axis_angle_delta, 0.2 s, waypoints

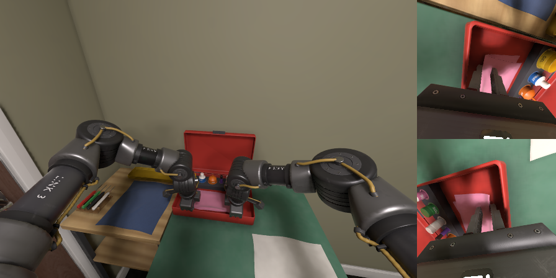R 619 13 31, 34 2 -94, -94 -7 -34, 20. L 606 201 31, 34 2 -94, 94 7 34, 20. Base. Camera 141 21 610, 87 20 -45, 22 -98 0

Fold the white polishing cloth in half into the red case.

right position: -1.2 -0.2 2.8; rotation: -0.23 0.97 0.00 0.5
left position: -1.2 -0.1 2.7; rotation: -0.23 0.97 0.00 0.5
base: 0.0 0.0 0.0
